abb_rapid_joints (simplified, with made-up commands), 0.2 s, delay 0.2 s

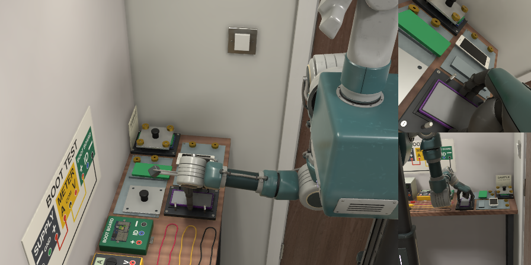R joints -6 5 2 105 -33 -99 88, 371 -309 19, 0 -1 -100, -7 -100 1, 54, tips 15 8 124, 24 77 125, 6 77 126, -10 42 56, -22 42 51. Torso joints 856. Base. Camera 290 770 1108, 4 -78 -62, -100 -5 0
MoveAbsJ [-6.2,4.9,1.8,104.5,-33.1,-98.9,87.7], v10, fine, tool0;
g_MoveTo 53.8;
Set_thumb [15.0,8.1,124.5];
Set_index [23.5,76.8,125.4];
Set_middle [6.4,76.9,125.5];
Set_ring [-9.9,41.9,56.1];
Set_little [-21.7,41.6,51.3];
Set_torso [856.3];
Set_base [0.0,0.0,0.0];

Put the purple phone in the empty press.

MoveAbsJ [-5.7,5.1,2.2,103.7,-32.5,-99.1,87.0], v20, fine, tool0;
g_MoveTo 38.8;
Set_thumb [15.7,19.4,124.2];
Set_index [23.0,70.7,124.6];
Set_middle [6.2,71.4,123.9];
Set_ring [-10.4,41.3,56.6];
Set_little [-21.4,41.6,51.2];
Set_base [-0.1,-0.1,0.0];
